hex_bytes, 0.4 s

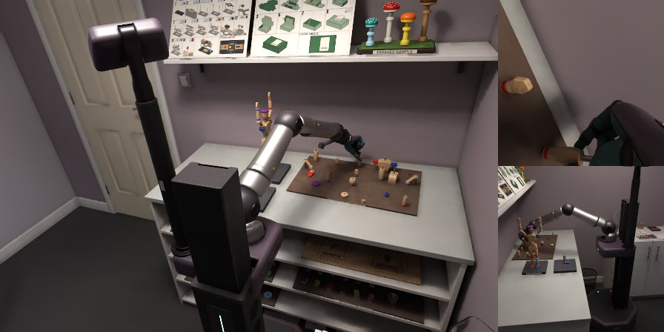R 451 789 1370, 54 82 -20, 35 0 94, 7, tips 15 31 125, 16 60 125, 7 45 63, -10 42 56, -22 42 51. Base. Camera 859, -5 50 87, 99 10 0

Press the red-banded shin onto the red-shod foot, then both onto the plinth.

A5E66051F7EB7EF7E7FFF800800800800800800800800800800800800800800800800800800
